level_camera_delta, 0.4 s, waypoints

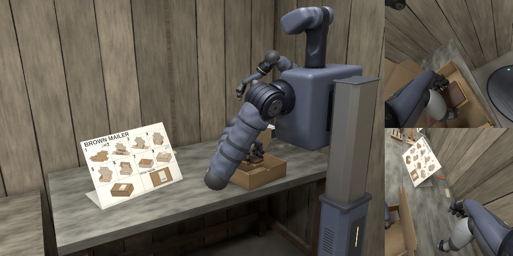R 269 359 1629, 0 100 0, -96 0 29, 76, tips 15 1 124, 21 92 126, 4 92 125, -13 93 122, -27 91 109. L 261 610 1425, 0 100 0, -83 0 -55, 50, tips 15 -11 124, 21 -76 125, 4 -76 126, -12 -75 121, -27 -82 109. Base. Camera 1522, -1 30 96, 100 4 0

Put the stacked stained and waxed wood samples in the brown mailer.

R501500501500500500500t500500500i500500500m500500500l499503499 L499527500500500500485t498481498i500508499m500507498r500503500l500501500 B500500500
